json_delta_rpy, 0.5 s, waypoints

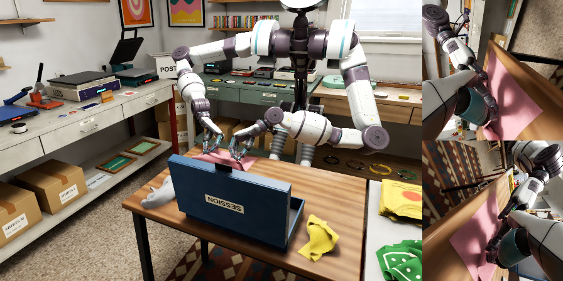R 579 -286 831, 72 0 -69, 0 100 0, 0, tips 20 46 154, 31 63 155, 6 58 153. L 578 -134 833, 72 0 -70, 1 100 1, 0, tips 22 -54 152, 30 -66 155, 6 -60 154. Base. Camera 1655 294 1456, -80 -42 -42, -45 89 -2

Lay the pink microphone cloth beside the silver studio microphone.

{"right": {"position": {"x": -4.2, "y": -0.5, "z": 0.4}, "rotation": {"roll": 0.0, "pitch": 0.0, "yaw": -0.3}, "thumb": {"thumb_x": 3.1, "thumb_y": 24.2, "thumb_z": -8.5}, "index": {"index_x": -2.1, "index_y": -14.4, "index_z": -5.6}, "middle": {"middle_x": 0.0, "middle_y": -3.5, "middle_z": -1.9}}, "left": {"position": {"x": -6.8, "y": 1.2, "z": 0.2}, "rotation": {"roll": 0.0, "pitch": -0.1, "yaw": 0.0}, "thumb": {"thumb_x": 2.0, "thumb_y": -21.3, "thumb_z": -9.5}, "index": {"index_x": -1.0, "index_y": 16.4, "index_z": -7.0}, "middle": {"middle_x": 0.2, "middle_y": 5.5, "middle_z": -3.6}}, "base": {"forward": -0.1, "left": 0.2, "turn_left": 0.0}}
